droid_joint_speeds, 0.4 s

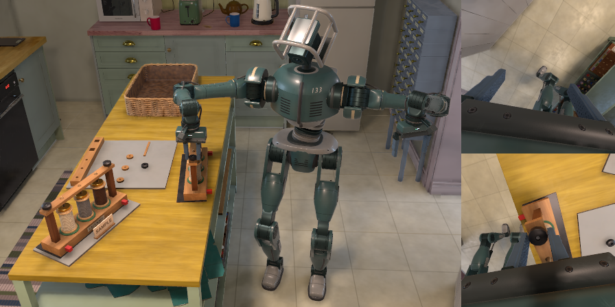R joints 96 58 -82 88 -87 104 19, 491 -351 193, 0 -1 -100, 20 -98 1, 33. L joints 116 97 -89 120 -79 115 -126, 289 441 219, 0 1 -100, 48 -87 -1, 110. Torso joints 412. Base. Camera 1982 285 1179, -81 -26 -52, -29 96 -3

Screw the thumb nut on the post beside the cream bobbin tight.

[-0.01, 0.00, 0.01, 0.00, -0.01, 0.01, -0.35, 0.82, 0.00, 0.00, 0.00, 0.00, 0.00, 0.00, 0.00, 0.00, 0.000, 0.000, 0.000, 0.000]
